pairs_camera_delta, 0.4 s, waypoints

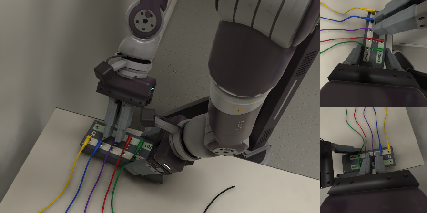R -88 50 688, -27 92 30, -93 -33 18, 14. L -37 92 704, -62 25 74, 37 -74 56, 65. Camera 1460, 5 -58 -81

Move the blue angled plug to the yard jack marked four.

R: position x=-29 y=+10 z=-12 rotation rx=+0.7 ry=+0.3 rz=-0.1 | L: position x=-1 y=+6 z=+10 rotation rx=-0.1 ry=+0.6 rz=-0.5 grip=-10
